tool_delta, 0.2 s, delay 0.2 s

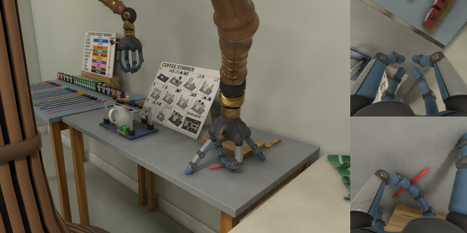R 175 453 848, 0 100 0, -35 0 94, 0, tips 0 -9 162, 140 0 163, 0 9 161, -139 0 164. L -245 245 1581, -1 100 0, -46 -1 89, 32, tips 0 26 179, 25 0 179, 0 -26 179, -25 0 178. Base. Camera 452, 0 31 95, 100 -1 0

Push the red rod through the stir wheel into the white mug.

R500500502500500500501t500502499i492500506m500497498r506500504 L500500500500500500501t500500500i500500500m500500500r500500500 B500500500
